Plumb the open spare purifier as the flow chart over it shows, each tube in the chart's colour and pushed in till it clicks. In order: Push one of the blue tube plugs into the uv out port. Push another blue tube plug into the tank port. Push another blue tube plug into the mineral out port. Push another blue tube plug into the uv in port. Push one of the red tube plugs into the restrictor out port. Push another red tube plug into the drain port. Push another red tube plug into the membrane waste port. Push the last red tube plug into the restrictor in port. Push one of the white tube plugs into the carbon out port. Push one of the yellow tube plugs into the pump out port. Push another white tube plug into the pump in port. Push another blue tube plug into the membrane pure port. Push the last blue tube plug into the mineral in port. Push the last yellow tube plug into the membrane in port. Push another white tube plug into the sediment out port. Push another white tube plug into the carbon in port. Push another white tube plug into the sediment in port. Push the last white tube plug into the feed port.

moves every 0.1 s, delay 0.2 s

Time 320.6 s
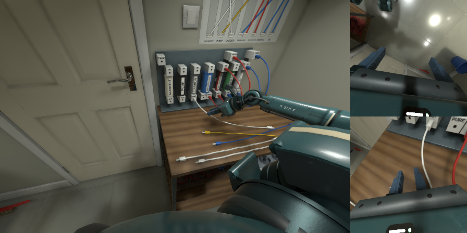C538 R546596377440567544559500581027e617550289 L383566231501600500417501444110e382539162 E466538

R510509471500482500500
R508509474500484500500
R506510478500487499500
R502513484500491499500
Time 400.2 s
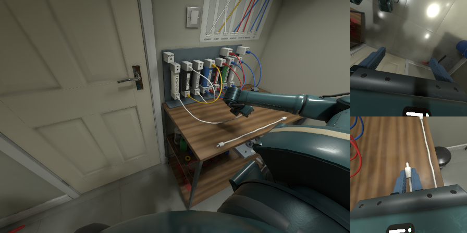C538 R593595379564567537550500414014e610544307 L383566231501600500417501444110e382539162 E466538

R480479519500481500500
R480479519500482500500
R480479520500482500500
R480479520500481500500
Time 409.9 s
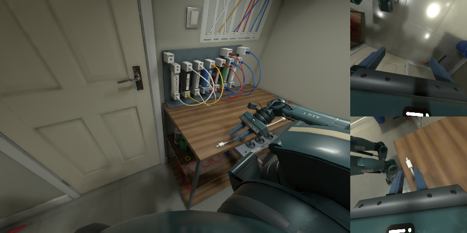C538 R564605341428567483478501598027e620552279 L383566231501600500417501444110e382539161 E466538

R480521496e498505507
R485519497
R491514499
R497507499
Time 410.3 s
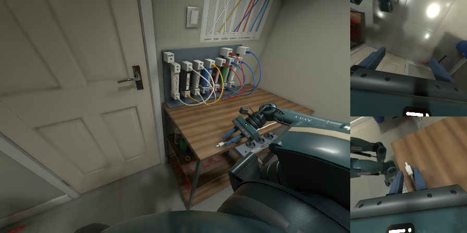C538 R556611340428567484478500598027e619553281 L383566231501600500417501444110e382539162 E466538

hold
R500500500
R500500500500499500474
hold
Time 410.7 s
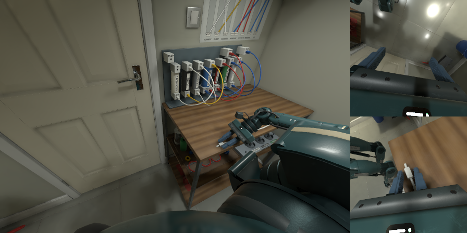C538 R553615339428567484478500598027e619553282 L383566231501600500417501444110e382539161 E466538

hold
hold
hold
hold
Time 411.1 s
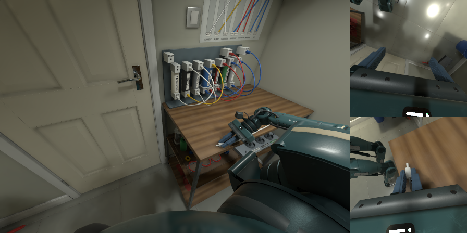C538 R553614339428567483477500597014e619553283 L383566231501600500417501444110e382539161 E466538

R500490503500501500500
R499480507500502500500
R495472513500506500500
R490469519500510500500
R486468525500514500500e500501501
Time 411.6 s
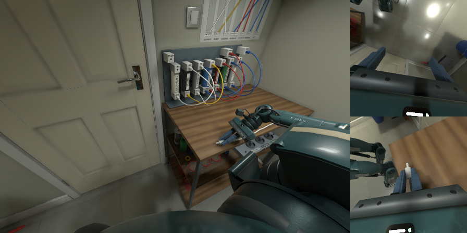C538 R553610341428567484479500598014e619552282 L383566231501600500417501444110e382539161 E466538

R483468528500517500500e499500505
R481468530500519500500
R480470531500519501500
R480471532500519501500
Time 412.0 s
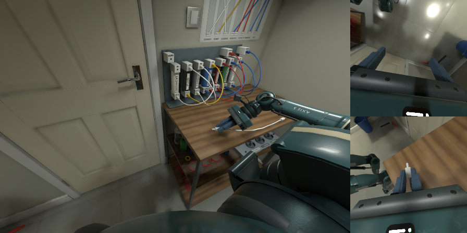C538 R548597351426568499499500600014e619551283 L383566231501600500417501444110e382539161 E466538

R479471532500519500500
R479472532500519500500
R479473532500518500500
R478474533500519500500
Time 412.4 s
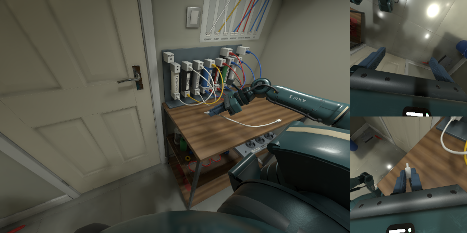C538 R539584365429568519526500596014e617548290 L383566231501600500417501444110e382539161 E466538

R478474533500519501500
R478474533500519501500
R478474533500519500500
R478474533500519500500
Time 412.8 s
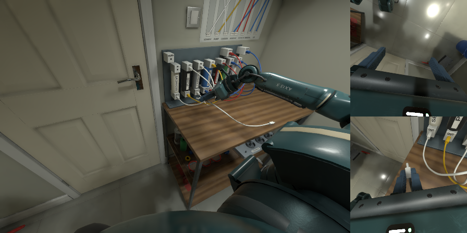C538 R528571380438567540554500584014e611543304 L383566231501600500417501444110e382539162 E466538

R478474534500520500500
R478475534500520500500
R478476534500519500500e467486532
R478478535500519501500e465484530
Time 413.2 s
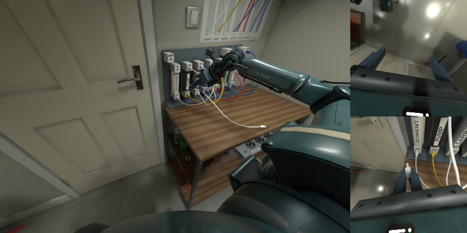C538 R518560395452568556575500566014e599540319 L383566231500600500417501444110e382539162 E466538

R480481535500517501500e462484528
R482493534500512500500e465489523
R486502532500506500500
R491505525500503500500
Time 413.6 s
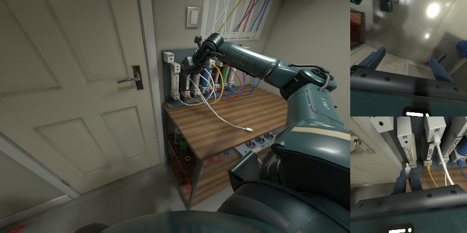C538 R510552408465567565588500547014e588535329 L383566231501600500417501444110e382539162 E466538

R494503517
R497501509
hold
hold
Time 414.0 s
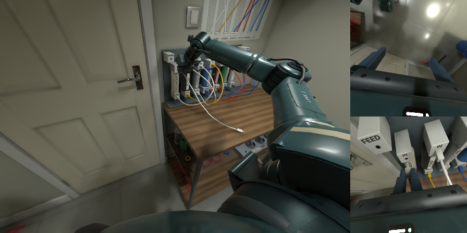C538 R505553419470567567591500541014e578533334 L383565231501600500417501444110e382539161 E466538

hold
hold
R499501501
R498501502
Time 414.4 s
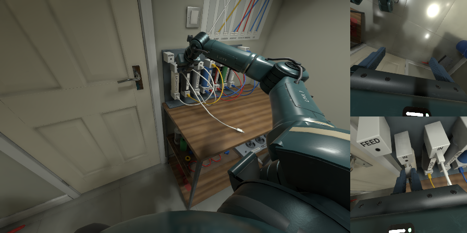C538 R505553420470567567591500541014e577533335 L383566231501600500417501444110e382539162 E466538

R497501505
R497500507
R497500508501500500500
R497500508
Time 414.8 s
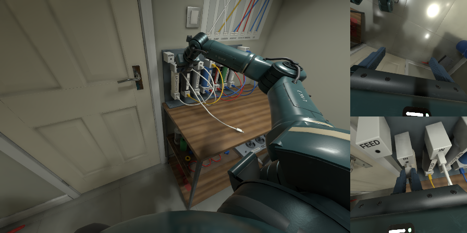C538 R504553421470567567591500541014e576533335 L383566231501600500417501444110e382539162 E466538

R497501506
hold
hold
hold
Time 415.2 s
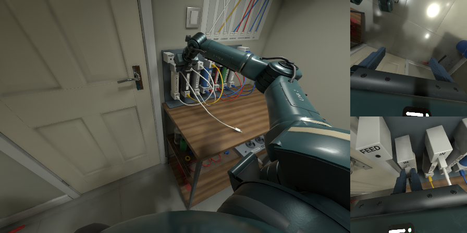C538 R503553423470567568591499541014e574532336 L383566231501600500417501444110e382539162 E466538

hold
R497501506
R495502510501500501500
R495502511
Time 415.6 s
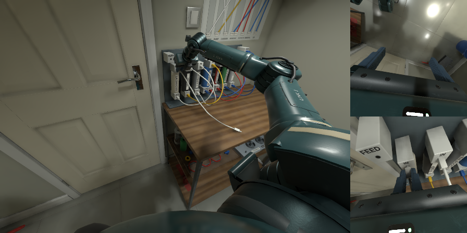C538 R503553424470567568591499541014e574533336 L383565231501600500417501444110e382539162 E466538

R494502512
R494502513
hold
R495501511
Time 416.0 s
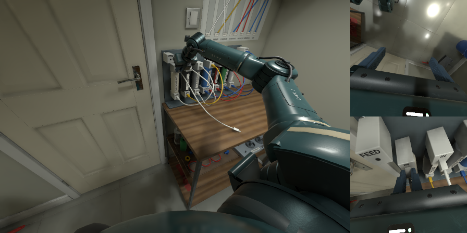C538 R502553426470568567591500541014e571532338 L383565231500600501417501444110e382539162 E466538

R495501511501500501500
R494501512501500500500
R494501512501500500500
R494500513501500501500
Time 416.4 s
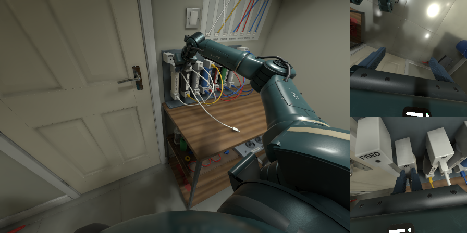C538 R502553426470569566591500541014e570532338 L383565231500600501417501444110e382539162 E466538

hold
R493500513
R494500512
R497501505504500502500
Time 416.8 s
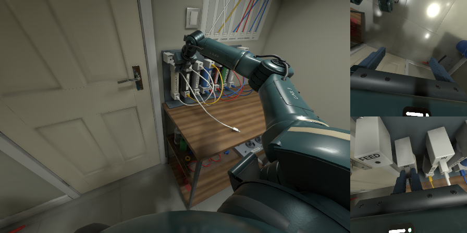C538 R502553426471571564591500541014e569532339 L383565231500600501417501444110e382539162 E466538

R500501498505500502500
R500501496504500502500
hold
hold
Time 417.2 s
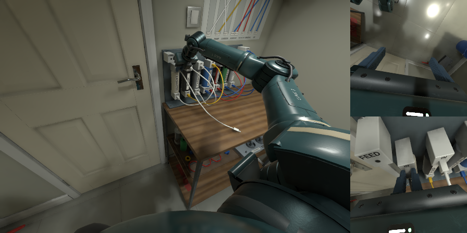C538 R503553424470567568591500541014e572532336 L383565231501600500417501444110e382539161 E466538

hold
R500500498500499500513
R500499498
R503492494
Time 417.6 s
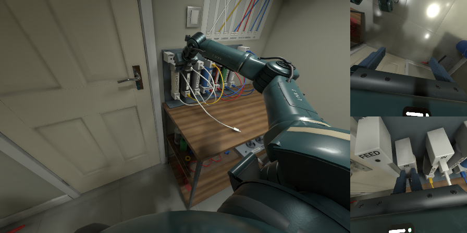C538 R503553424470567568591500541019e573533336 L383566231501600500417501444110e382539161 E466538

R506486487500501500500
R512486477500504500500
R516490471499508500500
R518500474498513500500
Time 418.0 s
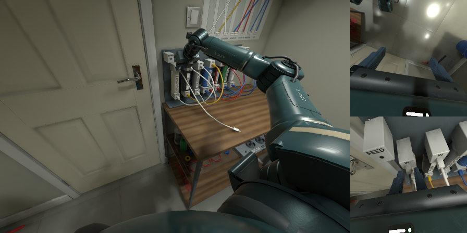C538 R505549421470567568591500541027e575532336 L383566231501600500417501444110e382539161 E466538

R518509479498517500500e512498493
R519514482498519499500
R520514483498519499500
R519516484498519500500
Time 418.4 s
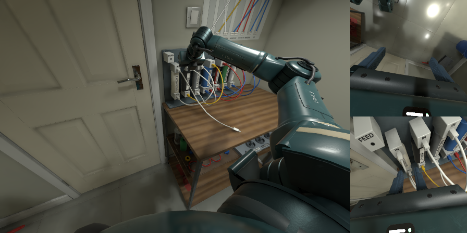C538 R513550410484568571598500521027e582532332 L383566231501600500417501444110e382539161 E466538

R519517484498519500500
R519516484497519500500
R518516485497519500500
R518516485498519500500
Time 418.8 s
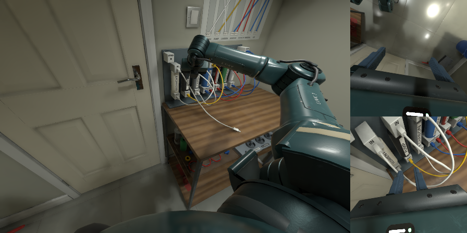C538 R521556403505570571600500493027e584533331 L383565231501600500417501444110e382539162 E466538

R519517485498519500500
R520517485498519501500
R519517485498519501500
R518517485498519501500
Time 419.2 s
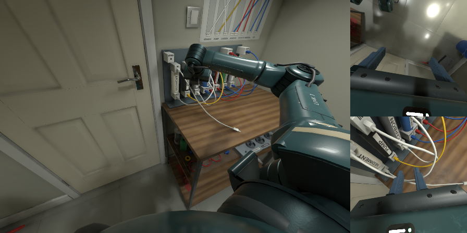C538 R530564396526572564593500462027e584534331 L383565231501600500417501444110e382539162 E466538

R518517485498519501500
R519517485498519501500
R519517486498519501500
R519517486498519501500
